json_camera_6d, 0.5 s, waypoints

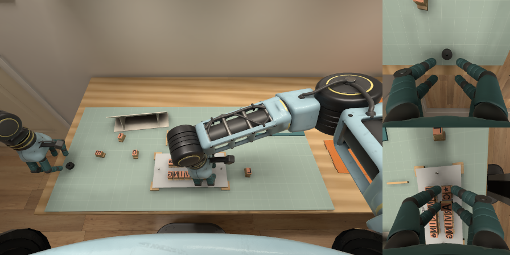R 50 134 557, 28 43 85, -5 90 -44, 16, tips 19 -16 131, 19 16 131, -19 17 131, -19 -17 131. L -451 110 600, 0 54 84, 0 84 -54, 34, tips 19 25 131, 19 -26 131, -19 -25 131, -19 25 131. Base. Head 0 57. Camera 1430, 0 -54 -84
{"right": {"position": [0.050, 0.134, 0.557], "rotation": [0.958, -0.085, -0.274, -0.046, 0.896, -0.441], "gripper": 0.016, "thumb": [0.019, -0.016, 0.131], "index": [0.019, 0.016, 0.131], "middle": [-0.019, 0.017, 0.131], "ring": [-0.019, -0.017, 0.131]}, "left": {"position": [-0.451, 0.110, 0.600], "rotation": [1.000, 0.000, 0.005, 0.003, 0.843, -0.538], "gripper": 0.034, "thumb": [0.019, 0.025, 0.131], "index": [0.019, -0.026, 0.131], "middle": [-0.019, -0.025, 0.131], "ring": [-0.019, 0.025, 0.131]}, "base": [0.000, 0.000, 0.000], "head": [0.000, 1.001]}

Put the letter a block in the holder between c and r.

{"right": {"position": [0.046, 0.134, 0.559], "rotation": [0.963, -0.108, -0.248, -0.013, 0.898, -0.440], "gripper": 0.016, "thumb": [0.019, -0.016, 0.131], "index": [0.019, 0.016, 0.131], "middle": [-0.019, 0.010, 0.129], "ring": [-0.019, -0.009, 0.129]}, "left": {"position": [-0.450, 0.110, 0.599], "rotation": [1.000, 0.012, -0.002, -0.012, 0.846, -0.534], "gripper": 0.034, "thumb": [0.019, 0.025, 0.131], "index": [0.019, -0.025, 0.131], "middle": [-0.019, -0.025, 0.131], "ring": [-0.019, 0.025, 0.130]}, "base": [0.000, 0.000, 0.000], "head": [0.000, 1.001]}
